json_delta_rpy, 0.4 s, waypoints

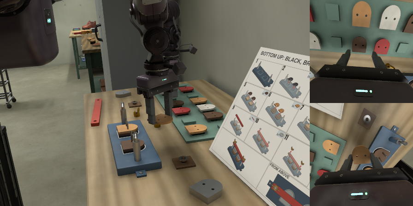R 395 -64 95, 0 0 -100, -83 -56 0, 53. L 491 237 73, 0 -1 -100, 3 -100 1, 67. Base. Camera 275 -854 398, 13 94 -31, 99 -16 -7

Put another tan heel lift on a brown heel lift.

{"right": {"position": {"x": -68.1, "y": -14.5, "z": 0.0}, "rotation": {"roll": -0.1, "pitch": 0.0, "yaw": 43.5}, "grip": 0.39}, "left": {"position": {"x": 7.5, "y": 8.9, "z": -4.0}, "rotation": {"roll": 0.3, "pitch": -0.3, "yaw": -0.1}}, "base": {"forward": -0.2, "left": 0.1, "turn_left": 0.0}}
